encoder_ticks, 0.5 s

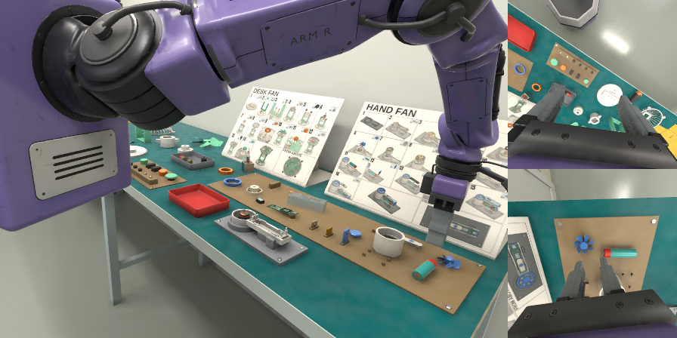R joints 144 59 -6 76 113 68 67, 450 -605 57, 0 1 -100, -97 23 1, 30. L joints 151 40 39 89 -13 -109 63, 510 279 330, 0 0 -100, 0 100 0, 94. Torso joints 697. Base. Camera -196 -498 342, 87 38 -31, 42 -90 6
3688,2723,1980,2917,3337,2819,2808,30,3764,2504,2495,3060,1897,812,2765,94,697,0,0,2048

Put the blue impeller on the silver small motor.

3588,2739,2044,2816,3355,2832,2735,30,3763,2504,2494,3060,1898,812,2765,94,697,0,0,2048
